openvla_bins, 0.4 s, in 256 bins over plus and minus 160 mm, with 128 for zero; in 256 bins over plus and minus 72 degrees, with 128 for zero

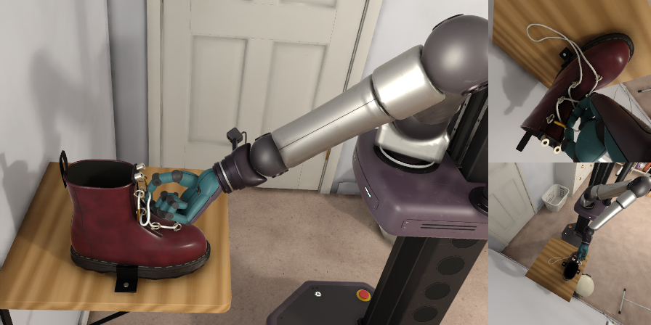R -178 54 846, -94 -9 -34, -26 82 51, 0, tips 18 37 106, 19 52 108, 7 45 64, -10 42 57, -21 41 52. Base. Camera 748, 11 -80 -59

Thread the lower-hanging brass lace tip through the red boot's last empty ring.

126 125 127 115 120 120 1 128 128 128 128 128 128 128 128 128 128 128 128 128 128 128 128 128 128
